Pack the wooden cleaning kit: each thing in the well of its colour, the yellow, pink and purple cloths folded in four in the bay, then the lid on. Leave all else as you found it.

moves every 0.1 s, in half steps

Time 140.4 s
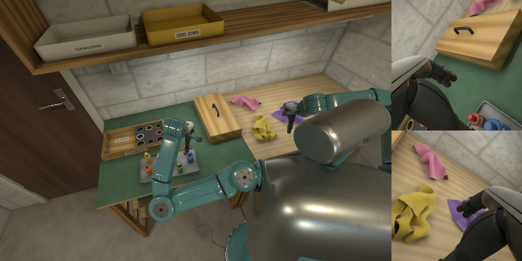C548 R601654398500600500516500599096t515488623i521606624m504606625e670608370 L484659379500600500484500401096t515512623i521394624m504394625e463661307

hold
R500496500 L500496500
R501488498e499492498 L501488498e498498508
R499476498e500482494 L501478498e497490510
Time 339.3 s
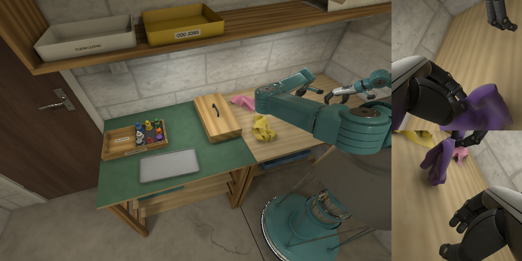C548 R688674446500600500418500557030t515524624i521569625m504569625e768616394 L635664449500600499452499412000t516456622i522443624m504444623e564610386

L487502517502466501500
L488504515500466500500e511502505
L490504516500466500500
L490502516500466500500
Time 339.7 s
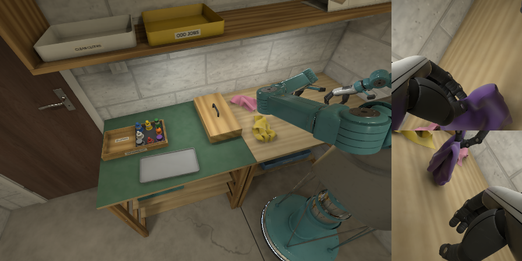C548 R688674446500600500418500557030t515524624i521569625m504569625e768617394 L632665453500600500476500403000t516456622i522443624m504444623e566611387

L490504516500466500500
L491508512500468500500
L492510506500472500500
L497516497499484502500
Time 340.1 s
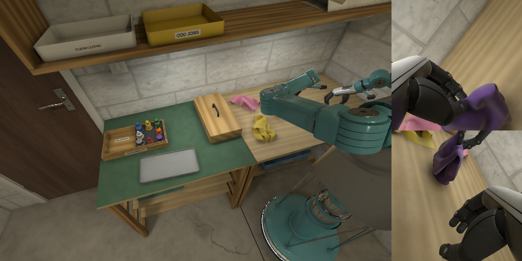C548 R688674446500600500418500557030t515524624i521569625m504569625e768617394 L630666455500600499500499400000t516456622i522443624m504444623e570613387

L501524490
L504528485
L505526483502500501500
L505526483
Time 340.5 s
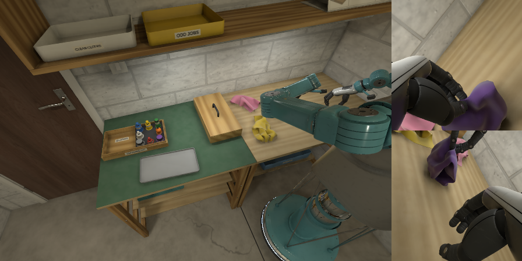C548 R688674446500600500418500557030t515524624i521569625m504569625e768617394 L631672453500600500502500400000t516456622i522443624m504444623e571616386

L503526482500500500500
L505526483
L505524481e497508495
L506522479
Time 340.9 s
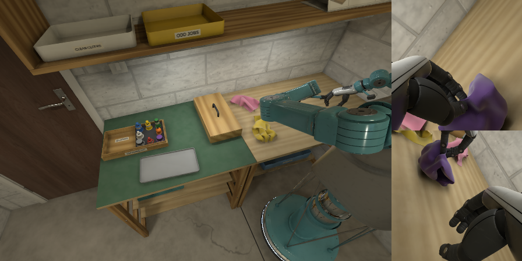C548 R688674446500600500418500557030t515524624i521569625m504569625e768617394 L631677449500600500502500400000t516456622i522443624m504444623e570619384

L506522479
L506520479m500504499
L506520477
L506520477
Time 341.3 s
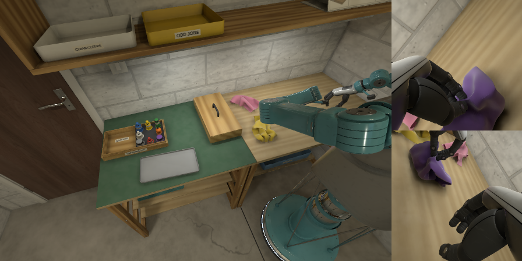C548 R688674446500600500418500557030t515524624i521569625m504569625e768617395 L633681444500600500502500400000t516456622i522443624m504444624e570622383

L507520475m500504498
L506520477
L506520477
L507518475
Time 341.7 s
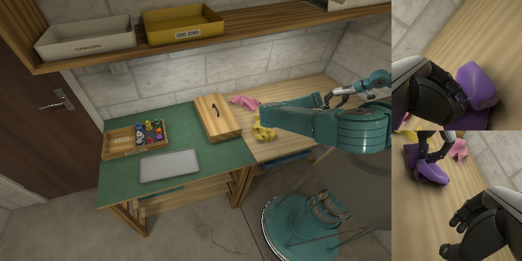C548 R688674446500600500418500557030t515524624i521569625m504569625e768617395 L634686439500600500502500400000t516456622i522443624m504444623e570625381

L507516475
L506514477
L506512477
L506510477e499504496
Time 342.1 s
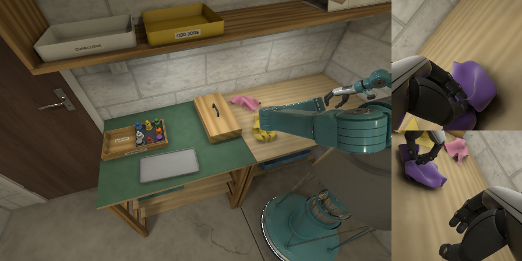C548 R688674446500600500418500557030t515524624i521569625m504569625e768617394 L636689434500600500502500400000t516456622i522443624m504444623e570628379

L507510475
L507510475
L506510477
L508508477
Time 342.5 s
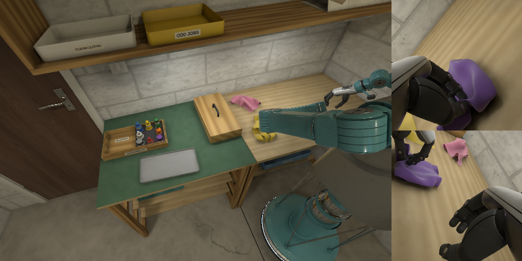C548 R688674446500600500418500557030t515524624i521569625m504569625e768617394 L637691428500600500502500400000t516456622i522443624m504444623e570630377

L508508477
L505508483
L503506488
hold
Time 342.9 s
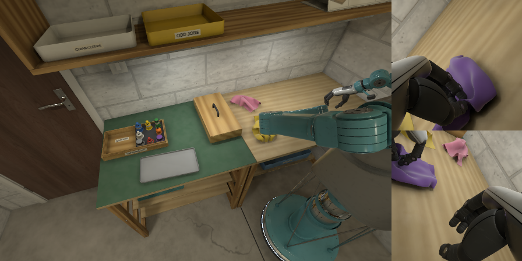C548 R688674446500600500418500557030t515524624i521569625m504569625e768617394 L638693425500600500502500400000t516456622i522443624m504444623e570631376

hold
hold
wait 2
R499498502497500503500 L498492499500504500500
R498496501492500506500 L498482499500506500500
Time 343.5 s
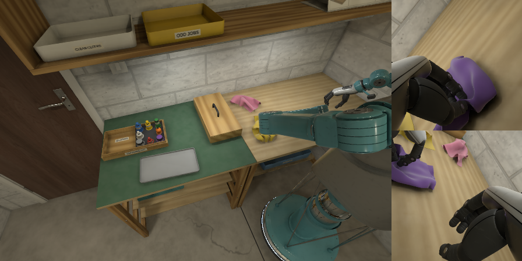C548 R688674446499600498418500557030t515524624i521569625m504569625e768616395 L638691424500600500500500400000t516456622i522443624m504444623e570631376

R498492501487498509500 L498472499500510500500
R496490501484498512500 L499464498500514500500e480476511
R496488501482500514500 L499460498501514498500e478472511
R494490500482500514500t500497500i500503500m500503500 L499462498501516498500
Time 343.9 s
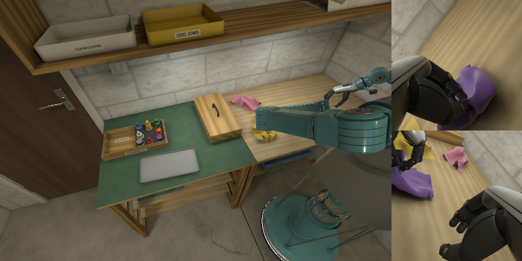C548 R686672446490599486417499556030t515524624i521569625m504569625e768616396 L638684424500600500490500400000t516456622i522443624m504444623e566627378

R490490499482500514500t500491500i500509500m500509500 L497462497500518500500
R488490499480500511500t500490500i500510500m500510500 L498462493500520500500
R488492499480498511500 L498462491500526500500
R488494499480498513500 L498462491500530500500
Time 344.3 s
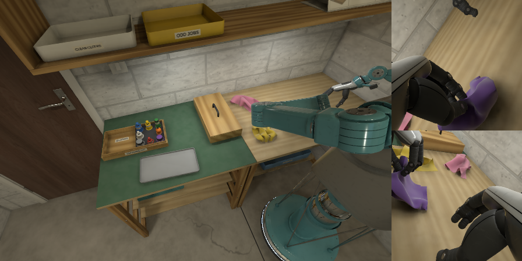C548 R684670445481594472417500556050t515515624i521579625m504579625e765617397 L638676422500600501473501404000t516456622i522443624m504444623e561621378

R486494496480498513500 L496462491498532499500
R485492496480498513500 L497462489498532499500
R483494495480498513500 L497464489500534500500e472458503
R484494498480500511500 L497464489500534500500
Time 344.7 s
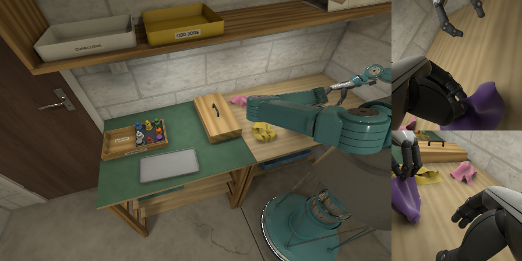C548 R680668444473586458416500554051t515514624i521579625m504580625e762620399 L637667420500600500450500413000t516456622i522443624m504444623e555613379

R484494498480500511500 L497464489500532500500
R483494495480498513500 L497464487498532499500
R483494495480498513500 L497464489498532499500
R483494495480498513500 L497464489500532500500
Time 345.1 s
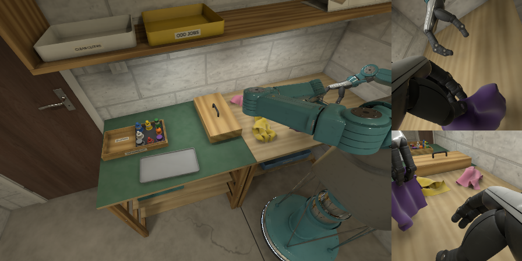C548 R676666442466576445416500554051t515514624i521579625m504580625e758623401 L636660418500600500431500428000t516456622i522443624m504445623e550605379

R483496495480498513500 L497464489500534500500
R483496495480498511500 L497464489500534500500
R483494495480498511500 L497464489498532499500
R483494495480500513500 L497464489498532499500
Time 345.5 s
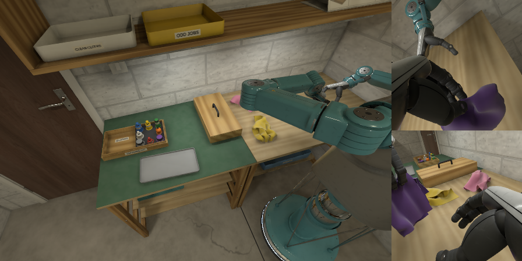C548 R672664441460564434415501552051t515514624i521579625m504580625e753627403 L636652415500600500415500447000t516456622i522443624m504445623e547597378

R483494495480500513500 L497464489500534500500e495460503
R483496495480498513500 L497464489500534500500
R483496495480498513500 L497464489500532500500
R481494495480498511500 L497464489500532500500
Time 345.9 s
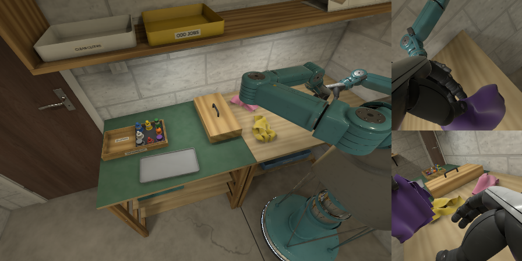C548 R668663439455549425414500551051t515514624i521579625m504580625e748630404 L635644412500600500405500470000t516456622i522443624m504445623e546590378

R481494495480498511500 L497464487498534499500
R481496495480498513500 L497462487498534499500
R481496495480498513500 L497464489500534500500
R483496493480498511500 L497464489500532500500
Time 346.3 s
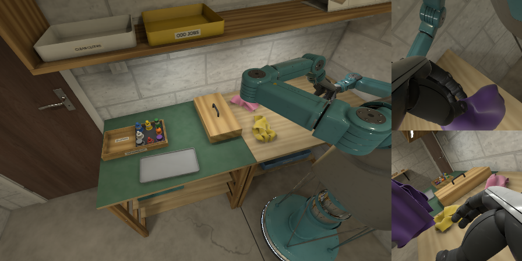C548 R664661438453532418413500550051t515514624i521579625m504580625e742633405 L634636410501600500400501494000t516456622i522443624m504445623e546588379

R483496493480498511500 L499464489499532502500
R483496493480500513500 L499466489499532502500
R486496496485500510500 L498474491500524500500
R492498498491498504500 L497486495500514500500
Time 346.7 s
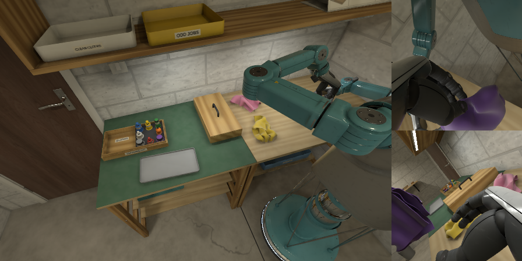C548 R661660437451518414413500549051t515514624i521579625m504580625e737636405 L634629408500600500401500514000t516456622i522443624m504445623e548586380

L499494498
R498500499
hold
hold
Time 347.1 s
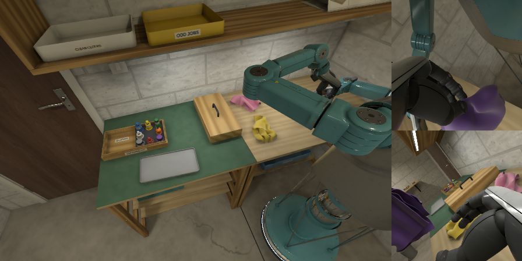C548 R660660437452517414413500549051t515514624i521579625m504580625e736636406 L634629407500600500401500516000t516456622i522443624m504445623e548586381

hold
hold
hold
hold
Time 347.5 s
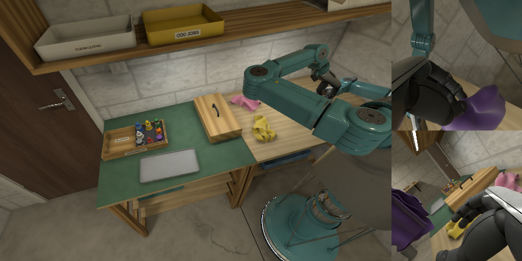C548 R660660437452517414413500549051t515514624i521579625m504580625e736636405 L634629407500600500401500516000t516456622i522443624m504445623e548586381

hold
hold
hold
hold
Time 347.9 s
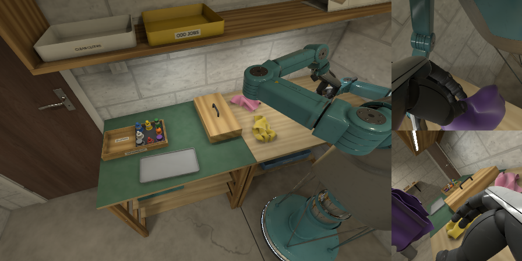C548 R660660437452517414413500549051t515514624i521579625m504580625e736636405 L634629407500600500401500516000t516456622i522443624m504445623e548586381

hold
hold
R491500495498496501500t500505500i500496500m500496500
R482500491497490503500t500506500i500495500m500495500
R468500487495482503500i500495500m500495500
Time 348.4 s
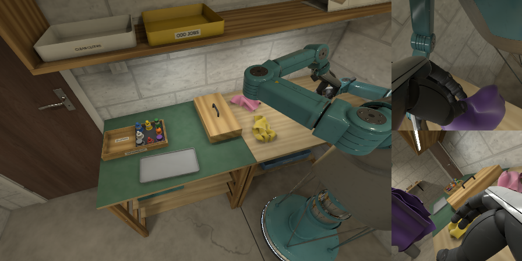C548 R659660435455516412411500546045t515517624i521577625m504577625e734636406 L634629407500600500401500516000t516456622i522443624m504445623e548586381

R461502483493478502500t501500500i500499500m501500500
R457502482491476504500t501505499i500496499m500498499
R457502482493476504500t500501500i500498500m500498500
R457502484493478502500t500504500i500497500m500498500
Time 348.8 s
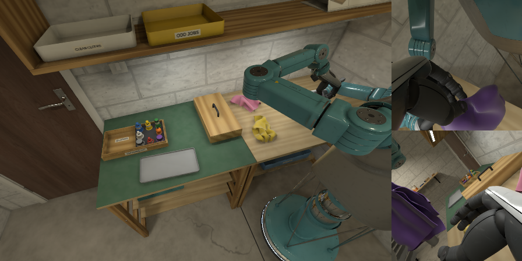C548 R650660432470509405405499530037t515521624i521573625m504574625e719635411 L634629407500600500401500516000t516456622i522443624m504445623e548586381

R458502487496482501500t501511498i500493499m500496499
R463500492498490501500t500502500i500499500m500499500
R466500495t500498500i500502500
R468500498t499494501i500504501
